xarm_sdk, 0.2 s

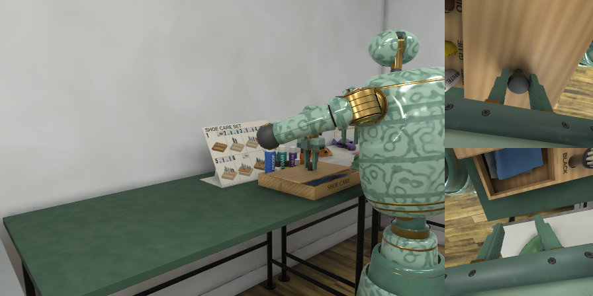R 369 -197 186, 1 1 -100, 100 0 1, 50. L 376 87 117, 0 0 -100, -100 3 0, 31. Base. Camera -522 1283 466, 77 -62 -18, -63 -77 -3
right.set_servo_cartesian([369.0, -197.0, 185.6, 179.5, -0.3, 90.0])
right.set_gripper_position(388)
left.set_servo_cartesian([375.7, 87.0, 116.8, -179.8, -0.2, -91.5])
left.set_gripper_position(240)
base.move(0.0, 0.0, 0.0)

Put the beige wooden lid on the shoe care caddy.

right.set_servo_cartesian([368.9, -197.0, 185.7, 179.5, -0.3, 90.0])
left.set_servo_cartesian([376.0, 55.8, 118.5, -179.8, -0.1, -90.3])
left.set_gripper_position(0)
base.move(0.0, -0.1, 0.0)
